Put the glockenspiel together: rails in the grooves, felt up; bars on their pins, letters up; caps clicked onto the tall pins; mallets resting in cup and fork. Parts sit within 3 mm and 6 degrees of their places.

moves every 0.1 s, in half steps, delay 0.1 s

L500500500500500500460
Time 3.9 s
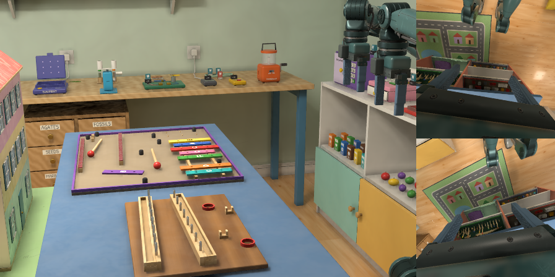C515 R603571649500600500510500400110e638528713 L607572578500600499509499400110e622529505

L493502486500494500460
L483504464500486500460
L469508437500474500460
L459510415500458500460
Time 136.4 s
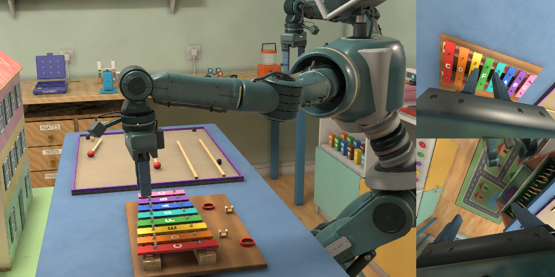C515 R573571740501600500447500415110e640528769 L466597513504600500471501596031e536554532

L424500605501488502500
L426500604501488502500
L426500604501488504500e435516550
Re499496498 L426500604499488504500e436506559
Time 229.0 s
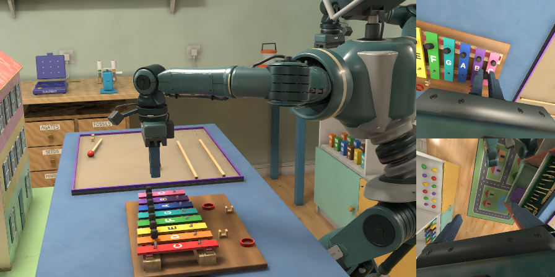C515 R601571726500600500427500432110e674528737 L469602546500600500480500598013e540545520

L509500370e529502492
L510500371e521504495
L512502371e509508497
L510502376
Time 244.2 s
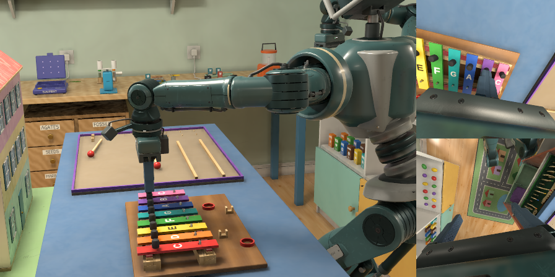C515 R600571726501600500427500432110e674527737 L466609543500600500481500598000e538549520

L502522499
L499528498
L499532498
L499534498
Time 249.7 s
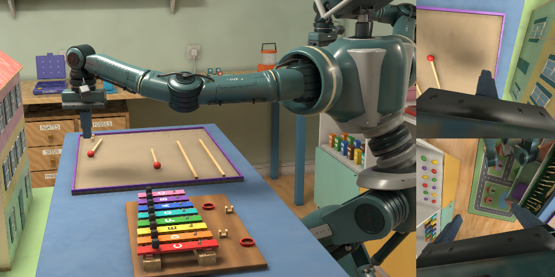C515 R597571743500600500427500432110e670528754 L415597617500600500400500496000e484561592

B555467500
B553468500
B549471500
B543474500
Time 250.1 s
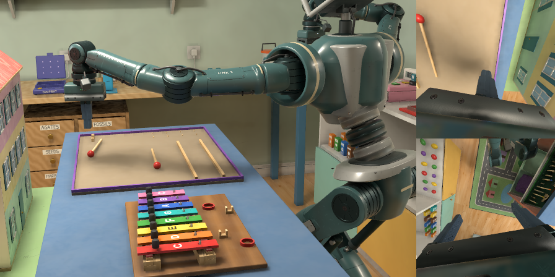C515 R591571773501600500427500432110e663528787 L409597648500600500400500496000e477561625

B535479500
B526485500
B515492500
hold
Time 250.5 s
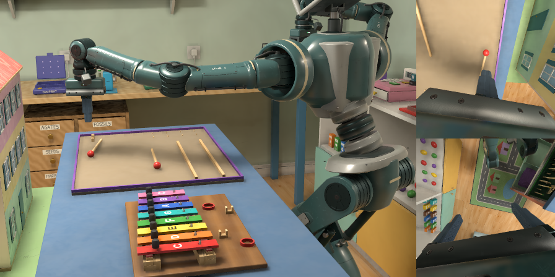C515 R587571789501600500427500432110e660528800 L406597664500600500400500496000e474561639

hold
L506520498 B500500500
L509540501
L508544504500502500500
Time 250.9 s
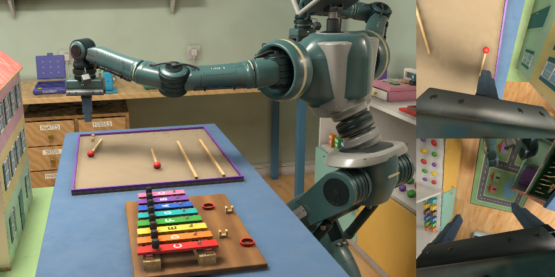C515 R587571789500600500427500432110e660528800 L406598664500600500400500496000e474562638

L507534502
L504518501
hold
hold
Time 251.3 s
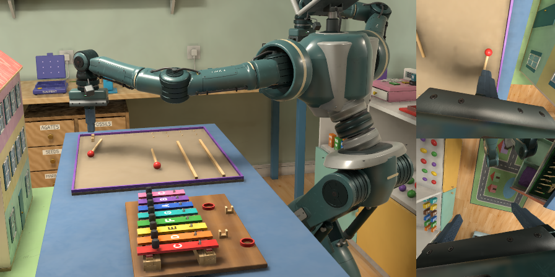C515 R587571790501600500427500432110e660528801 L407606664500600500400500497000e475565635

L500500500
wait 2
L499518503500500500522
L499536504
L499550504
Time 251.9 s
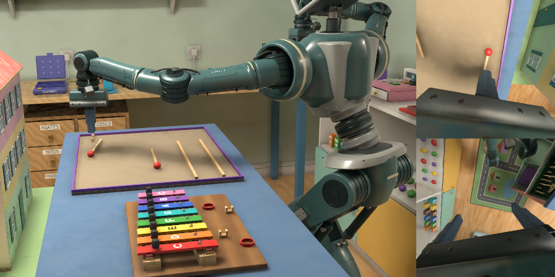C515 R587571790500600500427500432110e660528801 L407607665500600500400500497003e475565635

L499554503
L501550502
L501542502
L500532500
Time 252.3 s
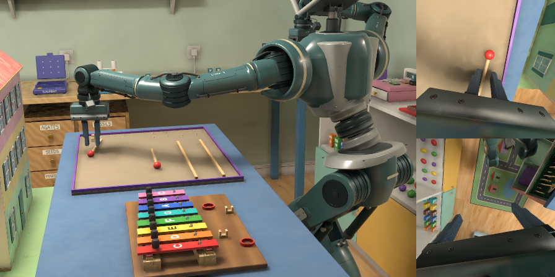C515 R587571790501600500427500432110e660528801 L407618665500600500400500497022e475569634

L500524500
L500512500
hold
hold
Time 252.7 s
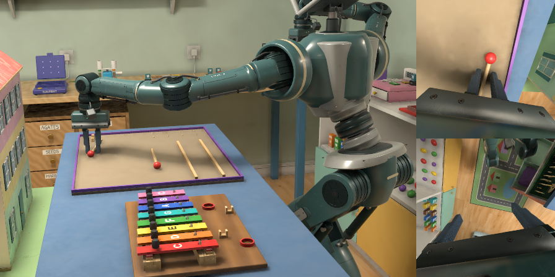C515 R587571790501600500427500432110e660528801 L407623666500600500400500497022e476570634

hold
hold
L500500500500502500478
hold
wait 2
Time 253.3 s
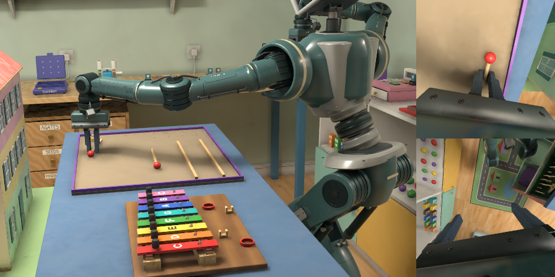C515 R587571790501600500427500432110e660528801 L407623666500600500400500498009e476570634

hold
hold
L500486500
L500460500
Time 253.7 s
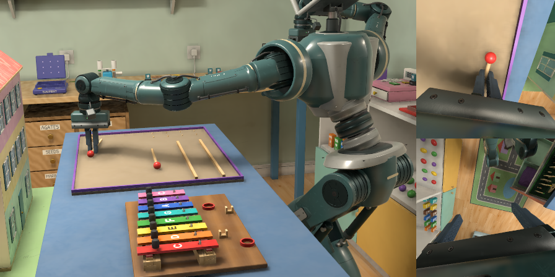C515 R587571790501600500427500432110e660528801 L407622666500600500400500498007e476570634

L502426495
L507400485
L522398459
L539420423
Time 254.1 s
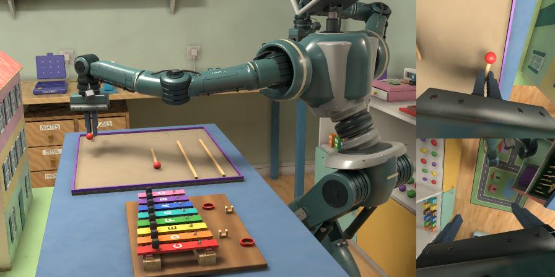C515 R587571790501600500427500432110e660528801 L408606663500600500400500498007e475566633

L553452397502502499500
L559482384
L562496381502502499500
L563500378
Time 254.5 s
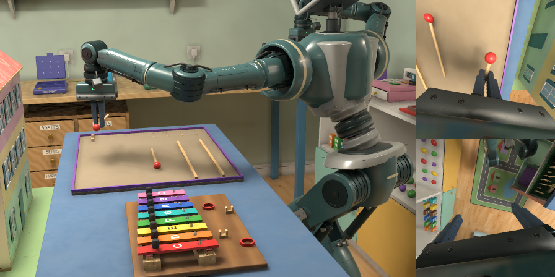C515 R587571790501600500427500432110e660528801 L420597641499600501400499499007e485560614

L561500379502502499500e585452417
L561502379e584458432
L562502381502502499500e584466443
L561500379502504499500e579476453
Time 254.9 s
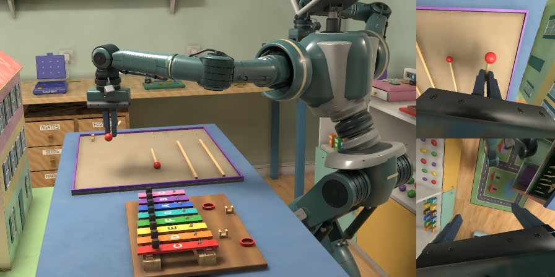C515 R587571790501600500427500432110e660528801 L435597612500600502400500501007e508548592

L561500379
L561500379500502500500
L561500379
L560500380500502500500e557498480
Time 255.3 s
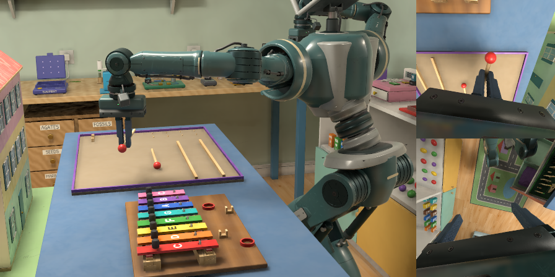C515 R587571790501600500427500432110e660528801 L447597589500600503400500503007e520545586

L561502379e549506483
L561502379500502500500e542506487
L559500384e529502492
L555500392500502500500e520506495
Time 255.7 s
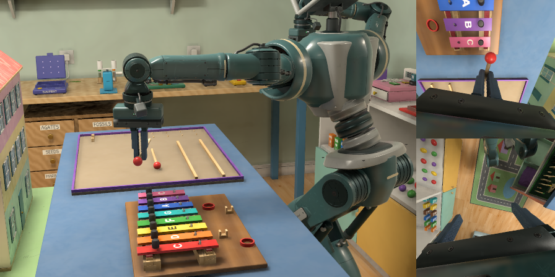C515 R587571790500600500427500432110e660528801 L460597563500600504400500504007e531545583

L549500404e508506497
L542502420e502508499
L532500440
L523500456
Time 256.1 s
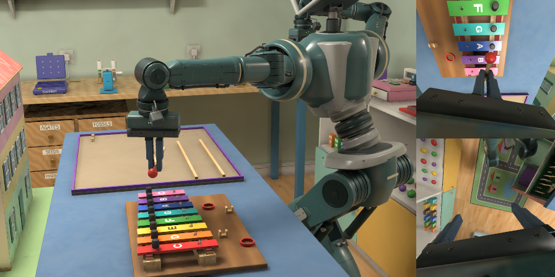C515 R587571790501600500427500432110e660528801 L471597543500600505400499505007e534547582

L513500472
hold
hold
hold
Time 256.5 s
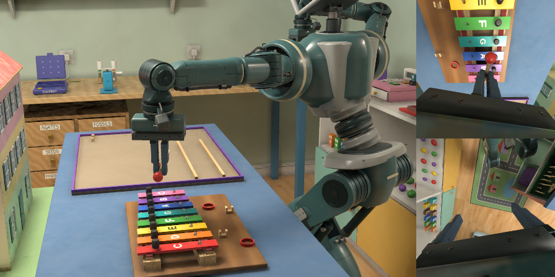C515 R587571790501600500427500432110e660528801 L473597539500600504400500505007e533547582

L500500500 B500500505
B498499518
B496497536
B494496551
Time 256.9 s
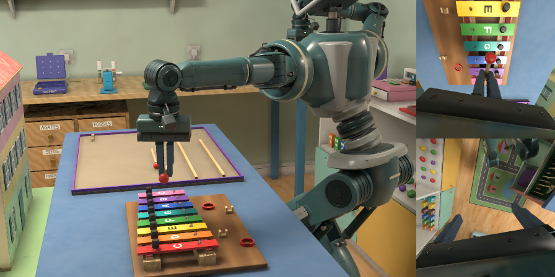C515 R584571789501600500429500430110e658528802 L478597535500600504400500501007e535547581

B494496559
B494496557
B495497548
B496498533
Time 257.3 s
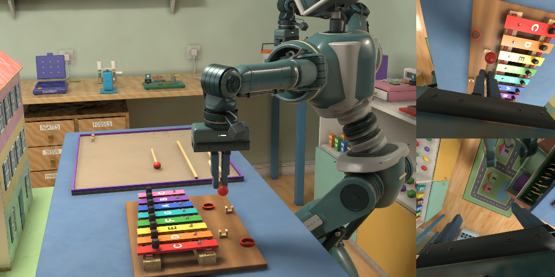C515 R570571784501600500442500419110e641528809 L508597516499600504401500485007e556547571

B499499515
hold
hold
hold
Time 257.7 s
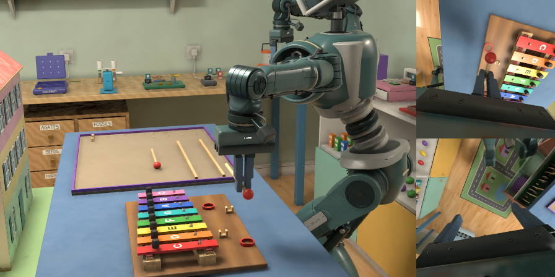C515 R567571783501600500445500416110e635528811 L516597512499600504402500481007e564547568

hold
hold
L498522501
L496546501
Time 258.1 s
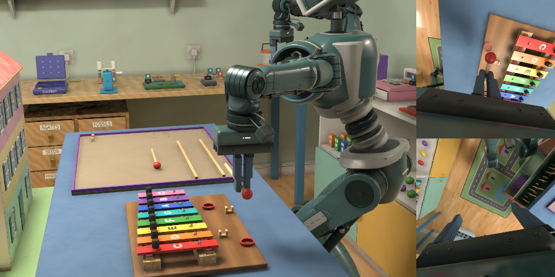C515 R567571783501600500445500416110e635528811 L516598512499600504402500481007e564547568

L492560503500502500500
L494558502
L494548502
L496534501
